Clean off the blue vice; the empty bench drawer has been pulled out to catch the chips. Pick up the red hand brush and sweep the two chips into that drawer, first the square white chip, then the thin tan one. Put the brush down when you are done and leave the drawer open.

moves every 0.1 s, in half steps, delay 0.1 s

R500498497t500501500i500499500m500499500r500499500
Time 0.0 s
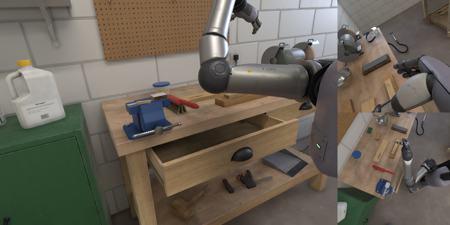C520 R571487447506541591591536478080t513490603i518589604m503590605r489590602e527521371

R497506500499506507500t500509501i500491501m500491500r500491500
R494518506493516518500t500511501i500486501m500488500r500488500
R492530509489524528500t500515501i500486501m500488500r500489500
R492534511488528533500t500511500i500490500m500489500r500489500
R490534510486530534500t500510500i500496500m500497500r500494500
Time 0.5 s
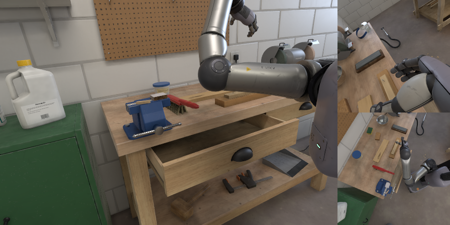C520 R570491448509546588583545468060t513503605i518574606m503577605r490578602e527520373

R489534509486530534500t500502500m500497500r500497500
R486532506486530534500t500508500i500496500m500497500r500498500e509468517
R486532506486530534500t501519497i500489499m500493499e510462510
R485532504486530534500t500504500i500498500m500499500e511452497
R483532503485530533500t500493500i500503500m500500501e513450496
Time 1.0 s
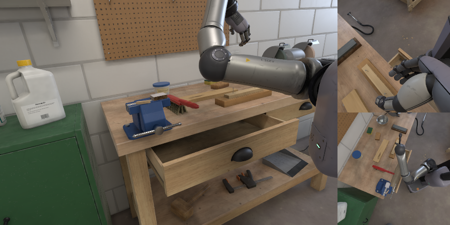C520 R568500450516559579557560444034t513520604i518564605m503569605r490571602e529513378

R482532502486530531500m500502500e513454498
R480532500486530531500e516456501
R479532499485530533500e516460507
R479530499485528533500i500501500e518458507
R477530498485530533500e520454503
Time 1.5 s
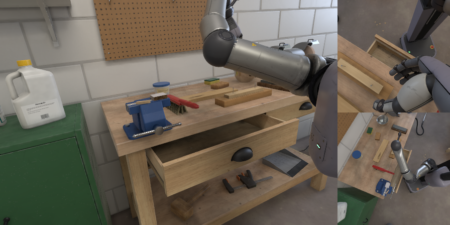C520 R564507450518570569531563429049t513508604i518570605m503571605r490571602e532505378

R476532496485530533500e523452500
R473532496483530531500e525450497
R472530495483530531500e528450500
R470530493483530531500e530452501
R469532492482530533500e531454500
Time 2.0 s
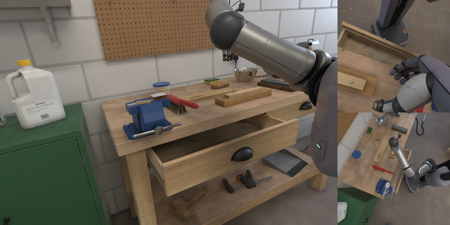C520 R558514450515581557499557418050t513508604i518571605m503571605r490571602e536495378

R467532491481530531500e533454501
R466532489481530531500e533456501
R464532488482530530500e535456501
R463532486482530530500e537458499
R462532485479530530500e540458502
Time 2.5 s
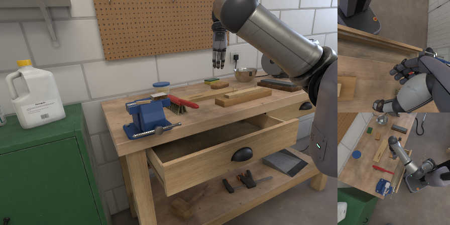C520 R550522448506590542468542415050t513508604i518571605m503571605r490571602e543486379

R460534484479530530500e540460505
R460534484479530530500e543462505
R459534482479528530500e540468505
R457534481479528530500e528480508
R456536479478528529500
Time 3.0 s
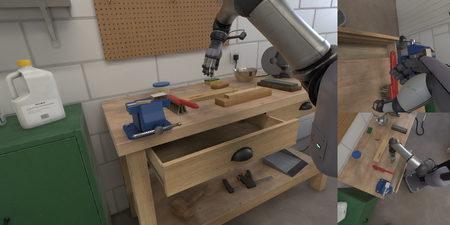C520 R541530444493596528442519420050t513508604i518571605m503571605r490571602e552477379

R454538478476530530500
R454538478476530530500
R456536477476528530500
R454536475476528527500
R454536472475526529500
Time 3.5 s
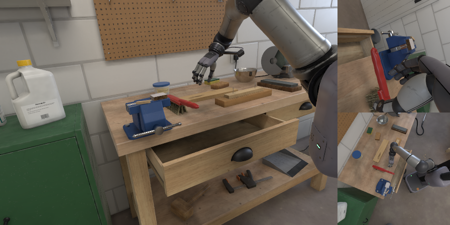C520 R531538440476596514425491434050t513508604i518571605m503571605r490571602e554476381

R453538471475528529500
R453538471475526529500
R454536470474526527500
R463528475479520522500
R479516485487512513500
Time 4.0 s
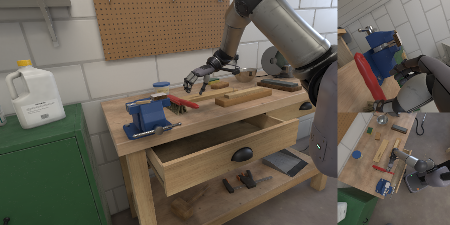C520 R520547433458591502419464454050t513508604i518571605m503571605r490571602e553477383

R493504493
hold
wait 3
R499498496
R500498494
hold
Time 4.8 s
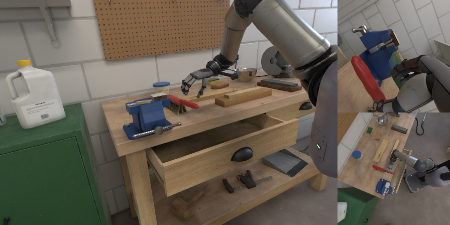C520 R518548432455589500419459459050t513508604i518571605m503571605r490571602e553477383

hold
hold
R491516492t500506500i500495500m500495500r500495500
R481536488
R472556486500502500500i500495500m500495500r500495500
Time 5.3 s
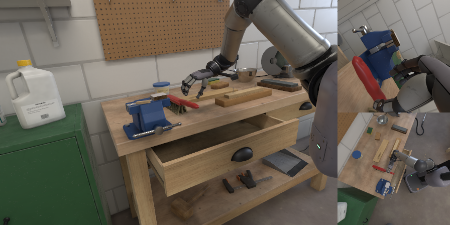C520 R518549431455589500419459458046t513510604i518568605m503569605r490569602e553477383

R467562491t500504500i500496500m500495500r500496500
R467562496t500508499i500495499m500498500r500497500
R469560498t500502500i500498500m500498500
R473554499t500510498i500493499m500497499
R477544498t500498500i500501500m500499500
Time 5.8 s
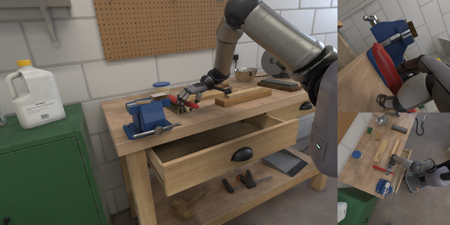C520 R511562430455589500418459459033t513517604i518562605m503564605r490564602e548483387

R486528497
Rt500495501m500501501
hold
hold
Ri500494500m500493500r500494500
Ri501493501m500491500r499491501
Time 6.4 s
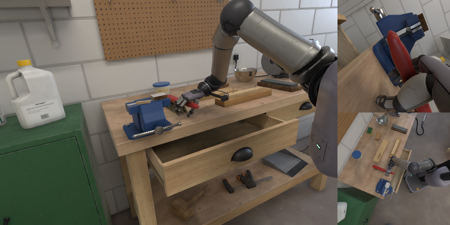C520 R509567430455589501418459459034t513516604i518563605m503563605r490564602e546487389

Ri501486496m500486495r500486496
Ri500486496m501486494r500486495
Ri499486495m501487493r501487495
Ri499487494m501488492r501488493
Ri499488493m500489492r502488493
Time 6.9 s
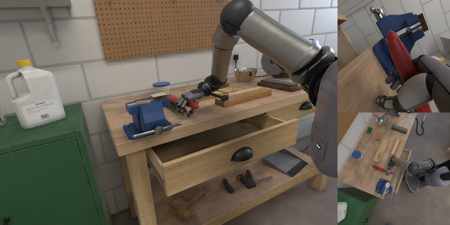C520 R509567430455589501418459459017t513516604i518546601m504545600r489546598e546487389

Ri499488492m500489491r502489492
Ri498490492m499490490r501490491
Ri499493493m500491490r501491491
Ri499496494m500492489r501491490
Ri500497495m501493489r501492490
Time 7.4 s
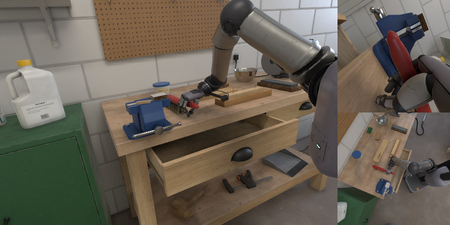C520 R509567430455589501418459459000t513516604i516528590m504529585r492529586e546487389

Ri500498495m500496491r501493489
Ri500498495m500498493r501495490
Ri500499496m500500495r501497492
R500496497i500499496m500501496r501497491
R500490497i500500496m500501496r501497490e499492499
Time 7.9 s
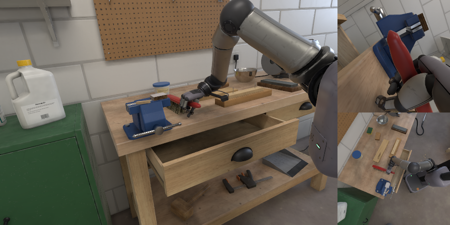C520 R508567430455589501418459459000t513515604i516525582m504522572r493520572e546487389

R500476497i500500496m500502496r501497490e499480499
R501462499i500500496m500502496r500499492e499464499
R501446499i500500496m500502496e500452497
R501434499t500501500i500500496m500502496e503442494
R500434497e503442494
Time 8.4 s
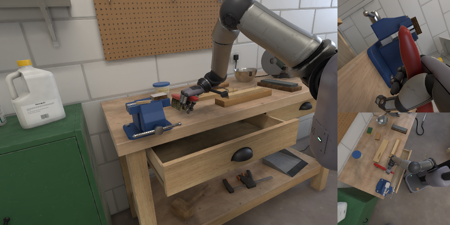C520 R508562430455589500418459460000t513516604i516525575m504525565r494518564e546482389

R500440497503500500500e501444496
R500444497i500501496m500502496e500448497
R501446499e501448499
R501448499i500501496e500450500
R503446497i500501496e500448500
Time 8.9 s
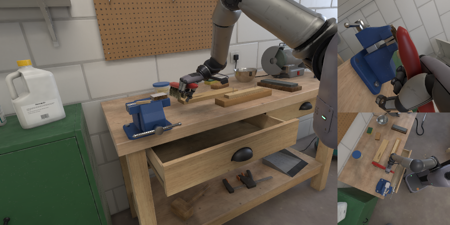C520 R508550430455589500418459459000t513516604i516525570m504527563r494518563e546470388

R501444496i500501496e499446499
R501442496i500501496e499446499
R500442497e500446500
R501444499503500500500e500446500
R501448499e500448503
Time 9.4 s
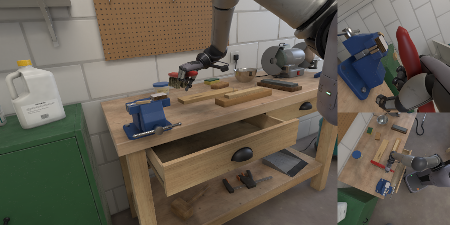C520 R508538430455589500418459459000t513516604i516527564m504527563r494518563e546458388

R501458499e497454506
R500472497e496472504
R500486497
hold
hold
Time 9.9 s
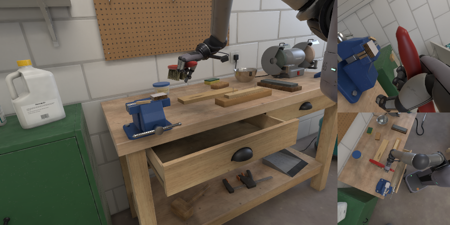C520 R508531431455589501418459459000t513516604i516527564m504527563r494518563e546450389

hold
R498494490
R478486459500506500500
R454474424497510500500
R435466398496514501500e517454416
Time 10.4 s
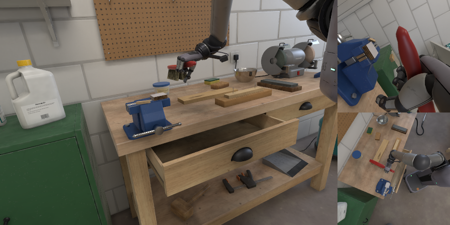C520 R506530428455589501418459461000t513516604i516527564m504527563r494518563e545450387

R430464388494516500500e540442430
R430466388494518500500e557438450
R432468389494516500500e559446460
R430472388494516500500e549458461
R429474384494516500500e541470470
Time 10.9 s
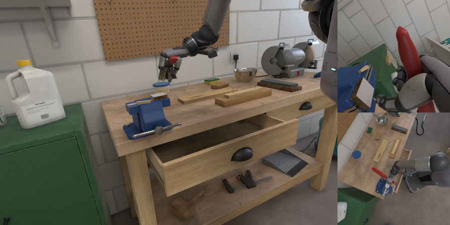C520 R491524405455589501414457474000t513516604i516527564m504527563r494518563e553438373

R428478385494516500500e531478477
R428478385494516500500e521486481
R429480386493516502500e507496476
R428482385493516502500e494504466
R428484385494516500500e485510455
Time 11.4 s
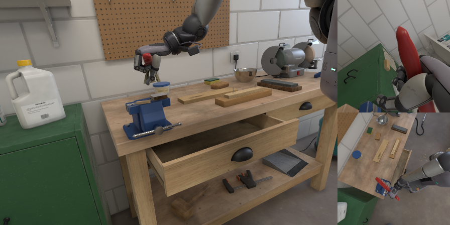C520 R475519380455589502411456487000t513516604i516527564m504527563r494518563e559434368

R433486391494516500500e482516447
R454490421
hold
R496496487500502500500
hold
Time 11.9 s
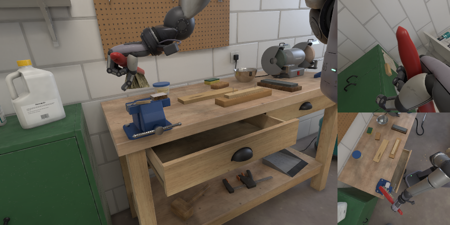C520 R464518363455589502411455496000t513516604i516527564m504527563r494518563e556436359

R501496501
hold
R501500499
R501526499e483510512
R503550500e468520522
R504550501e469522526
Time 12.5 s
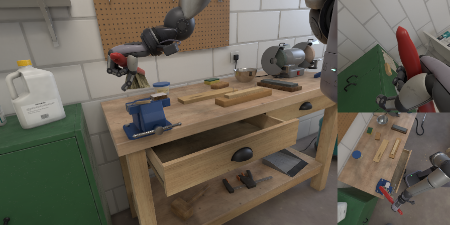C520 R464519363455589502411455497000t513516604i516527564m504527563r494518563e555437359

R508534500e482514519
R520514497e500500517
R540502494e513488521
R572498492e532476531
R600496489e547466523
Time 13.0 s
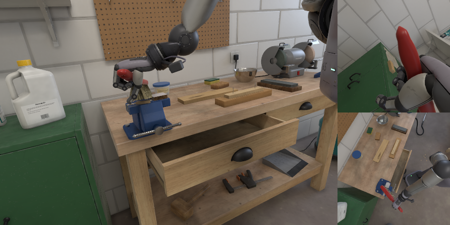C520 R467526363455589502411455497000t513516604i516527564m504527563r494518563e552439365

R620498485e557462508
R620496485e556466494
R586498489e541476489
R545498494e522488491
Re507496493
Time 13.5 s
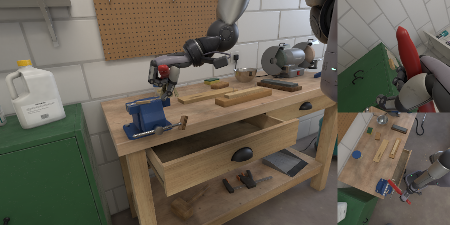C520 R489526361455589502411455497000t513516604i516527564m504527563r494518562e562432368

hold
hold
hold
hold
R497488494504488501500
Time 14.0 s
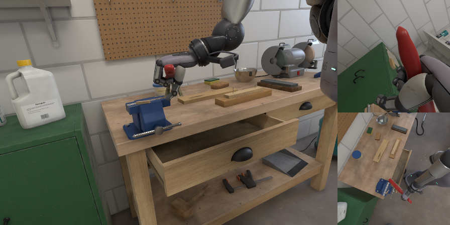C520 R490526361455589502411455497000t513516604i516527564m504527563r494518562e563431367

R493480493507474504500
R490482490510464507500
R490492490511460505500
R490502490511458505500
R489506489510458507500
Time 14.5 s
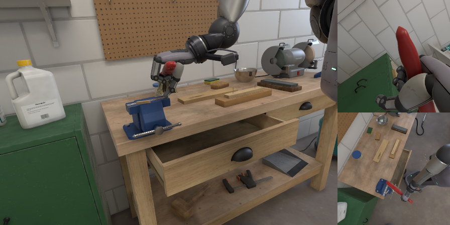C520 R489524359452588498414453480000t513516604i516527564m504527563r494518562e564431375

R489510489510460507500
R490512490510460507500
R490514490510460507500
R490514490510460507500
R489518489511460508500e482536547
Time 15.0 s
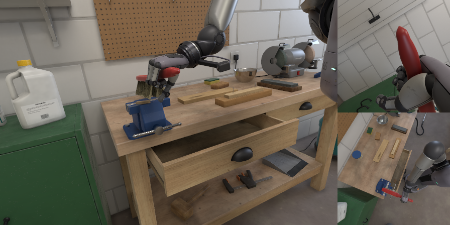C520 R486526357450586489427451452000t513516604i516527564m504527563r494518562e560437389

R490522490511460508500e479538538
R494536492509468506500
R500544497506478503500
R510536507
R521520518503496503500
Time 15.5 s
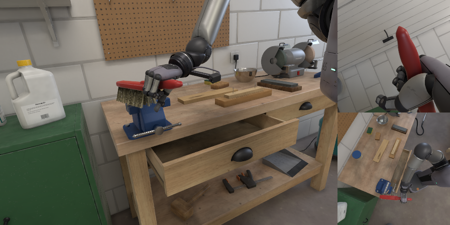C520 R484533355450585481445452432000t513516604i516527564m504527563r494518562e555445397

R534506528
R544500535
R536498532501510501500
R522498527501524501500
R500498514501536501500
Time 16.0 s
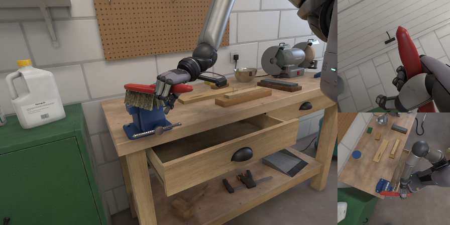C520 R491536361450584480445451432000t513516604i516527564m504527563r494518562e558446402

R487500504503542500500
R477498498503546500500
R476498496503546500500
R475498498503548500500
R479498496503546500500
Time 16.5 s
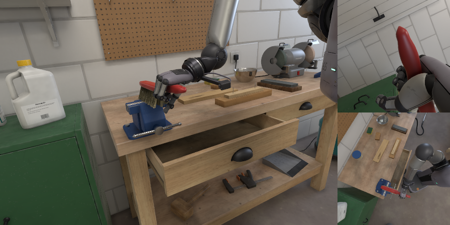C520 R488536364446584496428451451000t513516604i516527564m504527563r494518562e555443393

R490498499503546500500
R510498498501540501500
R551498502501528501500
R582498507
R575498506
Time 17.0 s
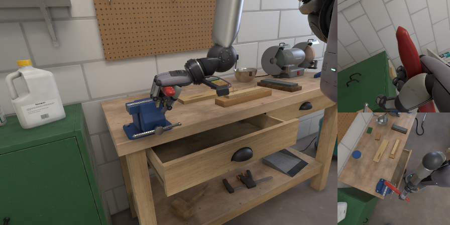C520 R488536365447584513416451476000t513516604i516527564m504527563r494518562e552440379

R543498505
hold
hold
R500498497
hold
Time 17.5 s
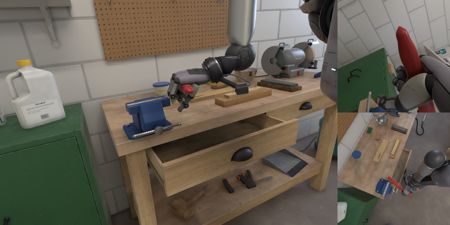C520 R497536366447584514416451477000t513516604i516527564m504527563r494518562e554439380

hold
hold
hold
hold
Rt514488501i500502496
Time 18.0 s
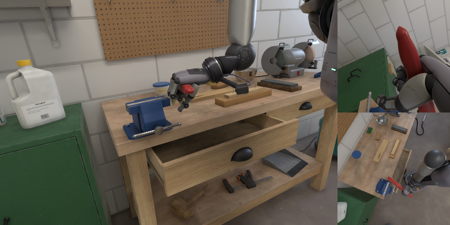C520 R497536366448584514416451477000t513516604i516527564m504527563r494518562e554439380

Rt513483501i500502497
Rt513480499i500502497
Rt514480494i501502497
Rt516480491i501502497
Rt516485490i501502497
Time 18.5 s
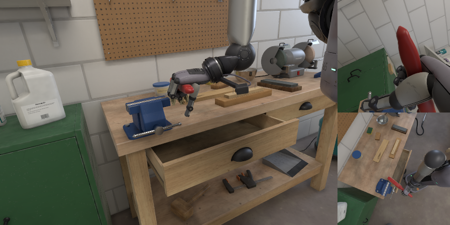C520 R497536366448584514416451477023t532492603i516530560m504527562r494518562e554439380

Rt516496493i501502497
Rt516505496
Rt513508498
Rt514507496
Rt517507491
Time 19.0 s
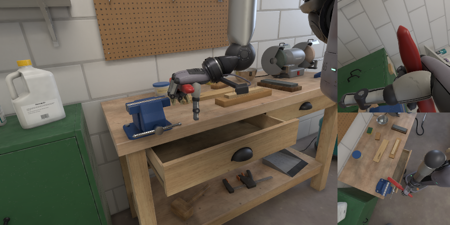C520 R497536366448584514416451477028t554487594i517530559m505527562r494518562e554439380

Rt517505490
Rt517506488
Rt516506486
hold
hold
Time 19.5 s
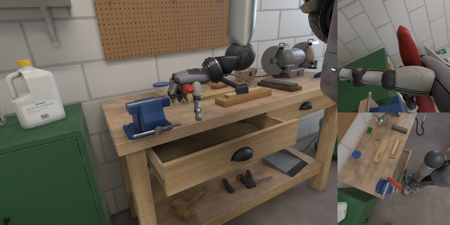C520 R497536366448584514416451477019t580496579i517530559m505527562r494518562e554439380

R501500499
hold
hold
hold
R509496545503494500500
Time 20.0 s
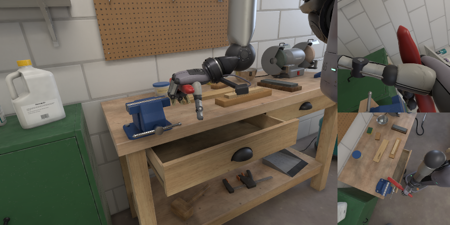C520 R497536366447584514416451477017t586499573i517530559m505527562r494518562e554439380

R515494590503488500500
R523496628503484500500
R526504637503482500500
R526518634503482500500
R523530628506480500500
